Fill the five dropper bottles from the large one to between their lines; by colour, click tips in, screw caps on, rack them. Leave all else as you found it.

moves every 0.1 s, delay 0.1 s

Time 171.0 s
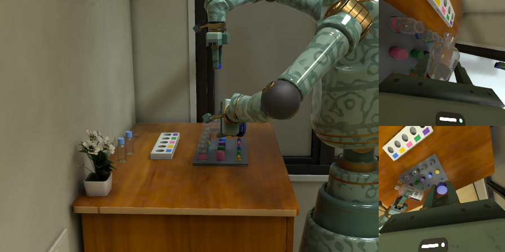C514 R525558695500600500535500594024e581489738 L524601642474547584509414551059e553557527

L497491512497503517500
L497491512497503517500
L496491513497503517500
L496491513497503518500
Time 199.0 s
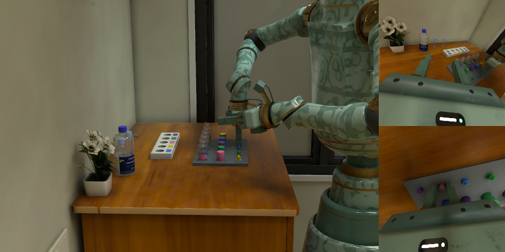C514 R542625669500600500490500401024e565537728 L525581584424521562564500577052e601558487

hold
hold
hold
hold
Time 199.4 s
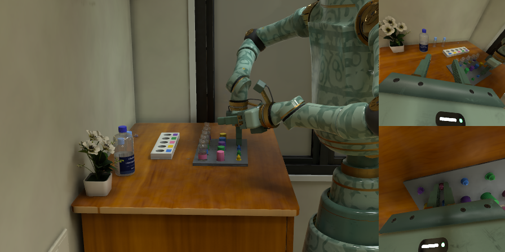C514 R542625669500600500490500401011e565537728 L525581584424521562564500577052e601558487

R500500500500500500497
R500500500500500500497
R500500499500500500497
R500500499500500500497
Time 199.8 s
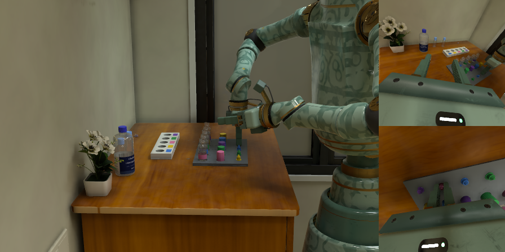C514 R542625669500600500490500401011e565537728 L525581584424521562564500577052e601558487

R500500500500500500497
R500498500500500500497
R500497500500500500497
R501496500500500500497
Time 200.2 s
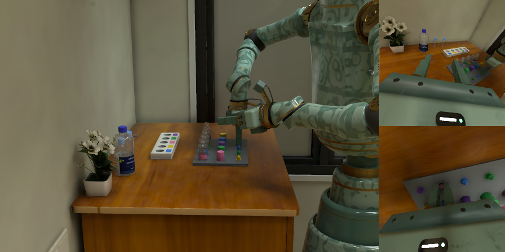C514 R542625669500600500490500401011e565537728 L525581584424521562564500577052e601558487

R501495500500500500497
R500489500500500500497
R499481499500500500497
R493466493500500500497
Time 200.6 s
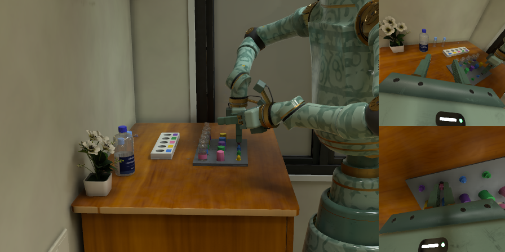C514 R542621669500600500490500401011e565536729 L525581584424521562564500577052e601558487

R486456484500500500497
R474460470500500500497
R464471459500500500504
R458484452
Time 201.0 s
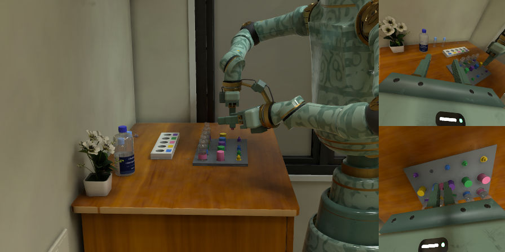C514 R533605659500600500490500401011e560530726 L525581584424521562563500577052e601558487

R457494450
R458499451
R461501455
R470504466
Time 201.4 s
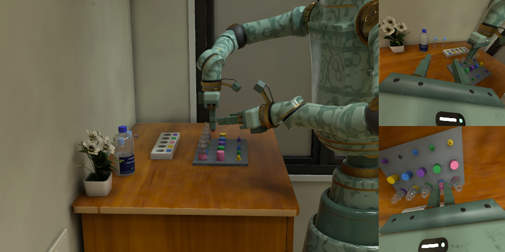C514 R513602636501600500490500401011e542532700 L525581584424521562563500577052e601558487

R481507479
R491506490
hold
hold
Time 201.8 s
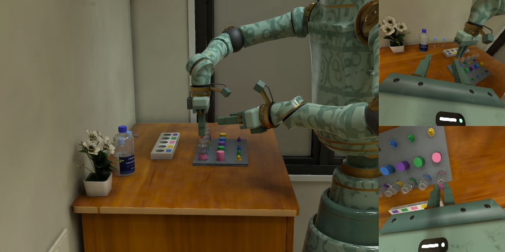C514 R508604630500600500490500401011e539533693 L525581584424521562564500577052e601558487

hold
hold
hold
hold
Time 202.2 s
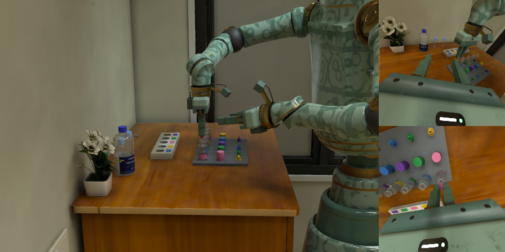C514 R508604630500600500490500401011e539533694 L525581584424521562564500577052e601558487

R501502501
R501504501
R500504501
R500504500
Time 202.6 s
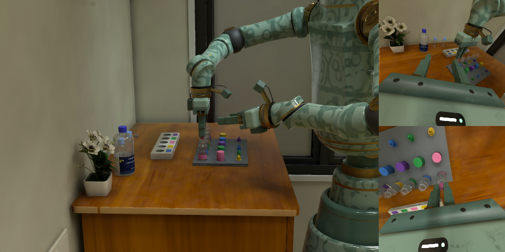C514 R508606631500600500490500401011e539534694 L525581584424521562564500577052e601558487

hold
hold
hold
R500502500
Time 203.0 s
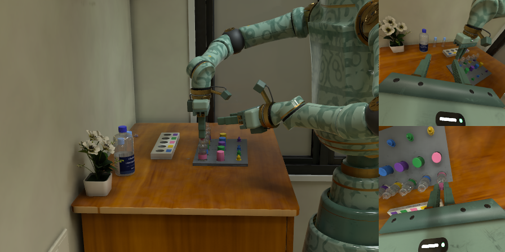C514 R508606631500600500490500401011e540534693 L525581584424521562564500577052e601558487

R500505500
R501508500
R501512501
R501514501
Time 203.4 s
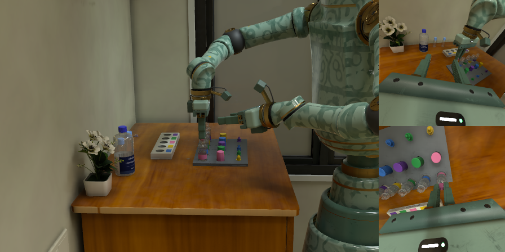C514 R508607630500600500490500401011e540535693 L525581584424521562564500577052e601558487

R501516502
hold
hold
R501511502
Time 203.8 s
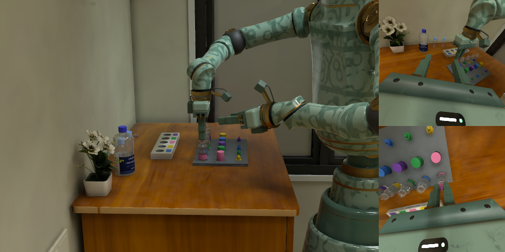C514 R508608630499600500490500401011e540535693 L525581584424521562564500577052e601558487

R501507502
R501504501
R501501501
R501500501
